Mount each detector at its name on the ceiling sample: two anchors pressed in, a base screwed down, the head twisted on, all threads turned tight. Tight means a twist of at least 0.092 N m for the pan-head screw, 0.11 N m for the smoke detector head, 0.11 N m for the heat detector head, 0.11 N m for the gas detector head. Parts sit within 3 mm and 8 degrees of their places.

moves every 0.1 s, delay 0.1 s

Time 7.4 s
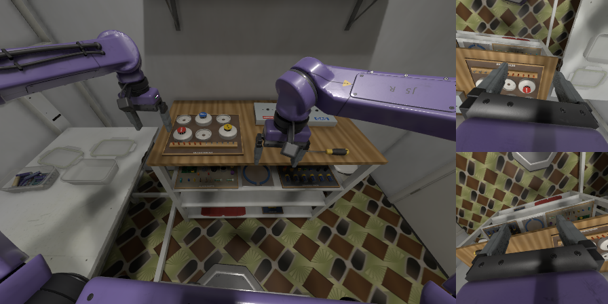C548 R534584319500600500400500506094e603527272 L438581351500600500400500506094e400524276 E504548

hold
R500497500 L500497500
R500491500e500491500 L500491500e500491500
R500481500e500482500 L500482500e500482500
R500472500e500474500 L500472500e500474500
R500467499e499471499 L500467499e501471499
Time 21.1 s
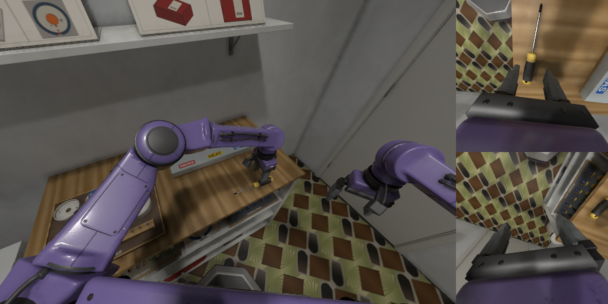C548 R594615302500600500411500545094e636575231 L535639344500600500460500592050e465555306 E504548

L501548498
L501543498e507527501
L500532500e503523501
L500524499e503518501
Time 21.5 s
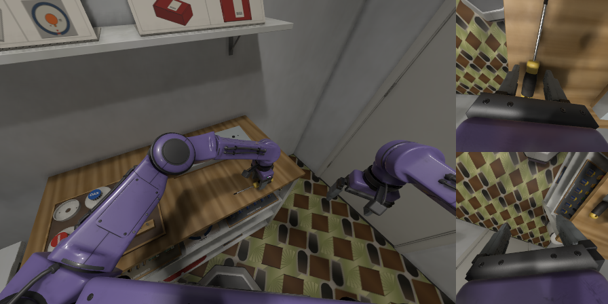C548 R594615302500600500411500545094e636575230 L535655343500600500461500592050e468564307 E504548

L500513500
L500506500
hold
L499500500500500500460
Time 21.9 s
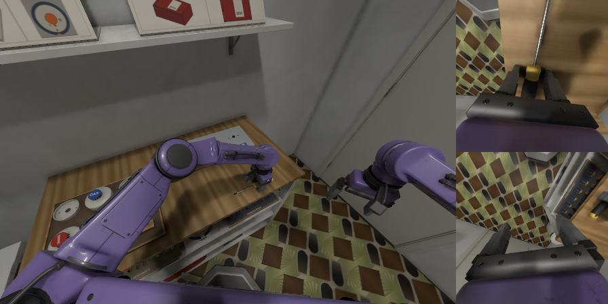C548 R594615302500600500411500545094e636575230 L535659343500600500461500592050e468568307 E504548

L499500500500500500460
L499500500500500500464
hold
L500497500
L500483500
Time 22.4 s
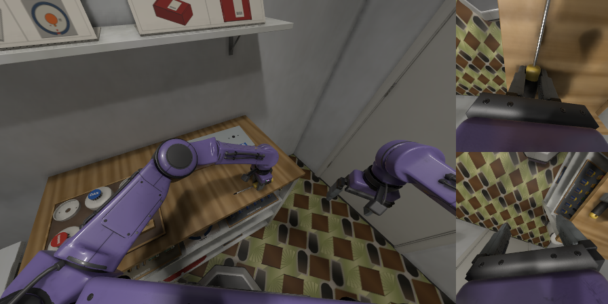C548 R594615302500600500411500545094e636575230 L535659343500600500461500592029e468568307 E504548

L500465500
L500447500
L500436500
L499432500e490464496
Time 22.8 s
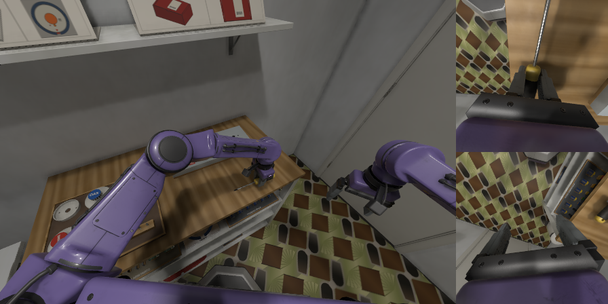C548 R594615302500600500411500545094e636575230 L535648343500600500461500592029e467562307 E504548

L500431500e491467495
L500438499e492472494
L500446500e495477494
L500465500
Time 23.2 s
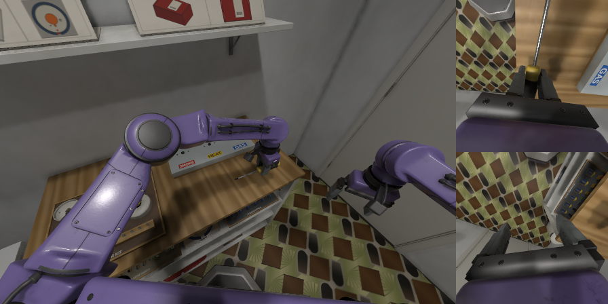C548 R594615302500600500411500545094e636575230 L535626343500600500461500592029e463551305 E504548

L500481500
hold
hold
hold
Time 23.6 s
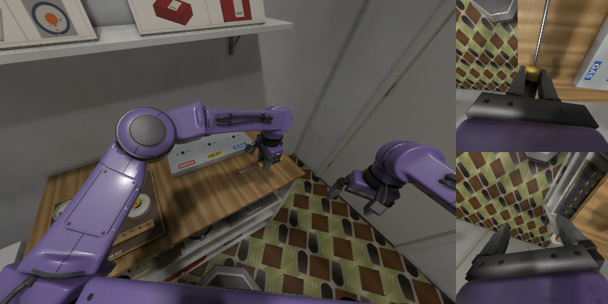C548 R594615302500600500411500545094e636575230 L535619343500600500461500592029e463547304 E504548

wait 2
L499501499500501500500
L497503499501502499500
L495505498501504497500
L492507496502506495500e483493503
